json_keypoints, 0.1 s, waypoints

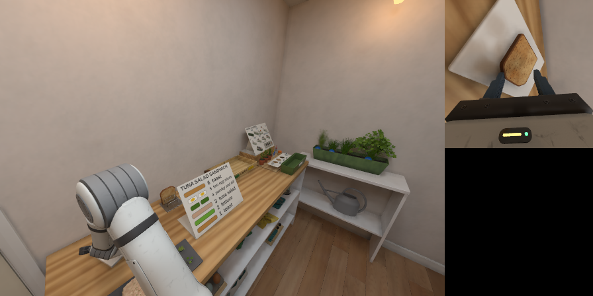R 672 28 959, 70 -25 -67, 63 -23 74, 57. Base. Camera -13 81 1597, 63 -69 -35, -74 -67 0
{"arm": {"points": [588.9, 58.2, 1039.9, 647.9, 36.9, 930.6, 696.8, 19.2, 987.7]}, "base": [0.0, 0.0, 0.000]}

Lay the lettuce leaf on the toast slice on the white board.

{"arm": {"points": [583.1, 60.9, 1065.3, 642.8, 40.0, 956.3, 691.3, 22.1, 1013.6]}, "base": [0.6, 0.1, -0.001]}
